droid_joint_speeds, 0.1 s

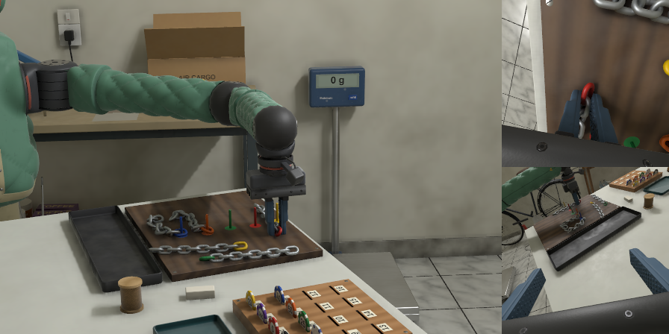R joints 49 43 -26 128 -102 65 9, 687 -110 186, 46 80 -39, 85 -53 -7, 110. L joints 88 43 -79 63 -96 97 5, 981 449 13, 0 0 -100, -26 -97 0, 13. Torso joints 443. Camera 2372 -289 617, -86 42 -29, 45 89 -2

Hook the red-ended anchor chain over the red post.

[0.00, 0.00, 0.00, 0.00, 0.00, 0.00, 0.00, 0.00, 0.03, 0.03, 0.03, 0.03, 0.05, 0.06, 0.01, 1.00, 0.000]
